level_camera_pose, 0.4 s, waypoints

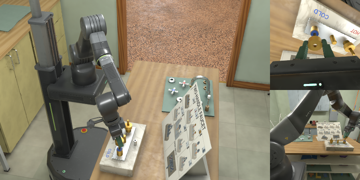R -72 1029 988, 20 98 6, -28 0 96, 37. Base. Camera 1171, 0 61 79, 100 0 0
R482757497520598506472500596037 B500500500

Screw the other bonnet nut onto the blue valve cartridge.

R482765497520598506471500596001
